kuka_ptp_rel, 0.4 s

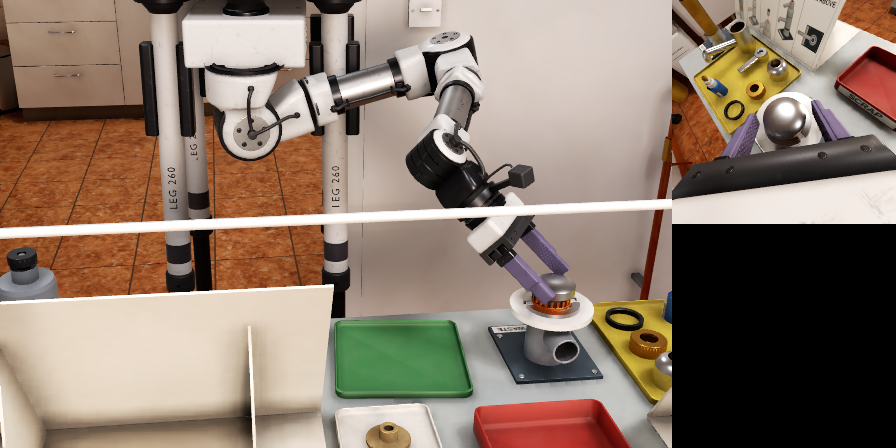R joints -102 106 91 120 128 76 -89, 630 434 124, 35 68 -64, 89 -46 0, 74. Torso joints 599. Camera 1633 124 663, -91 2 -41, 2 100 0

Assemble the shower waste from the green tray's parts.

PTP_REL {A1 -2.13, A2 2.59, A3 -9.79, A4 2.81, A5 -7.65, A6 5.85, A7 2.90}
GRIP(95.8)
